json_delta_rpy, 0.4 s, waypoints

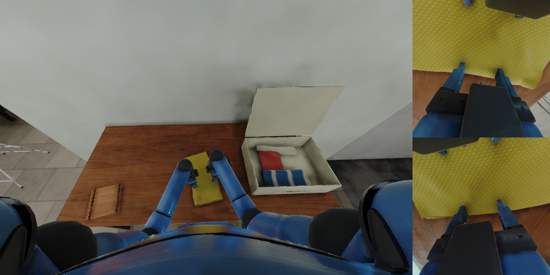R 437 -56 28, -2 7 -100, 96 28 0, 71. L 403 64 27, 3 -12 -99, -96 -28 0, 71. Base. Camera 104 -3 873, 60 -2 -80, -4 -100 0

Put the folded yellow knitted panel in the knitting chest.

{"right": {"position": {"x": 0.0, "y": 0.0, "z": -8.0}}, "left": {"position": {"x": 0.0, "y": 0.0, "z": -8.0}}, "base": {"forward": 0.1, "left": 0.2, "turn_left": 0.0}}
